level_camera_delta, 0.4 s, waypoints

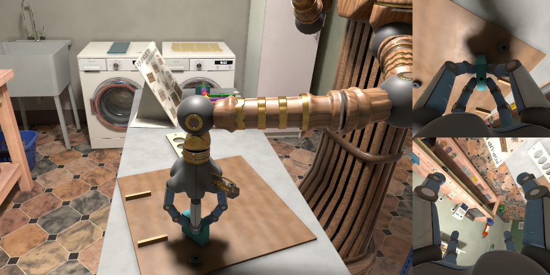R -200 -3 1272, -55 82 -17, 26 -3 -97, 195, tips 0 -110 179, 109 0 179, 0 109 179, -109 0 179. L -12 548 607, 0 100 0, 2 0 -100, 31, tips 0 26 177, 25 -1 177, 1 -24 176, -26 2 176. Base. Camera 611, 1 46 89, 100 -3 0

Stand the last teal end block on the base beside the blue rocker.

R500500500m500500500r500500500 L500474502500500500485t500490495i484504492m499514493r514496493 B500500500
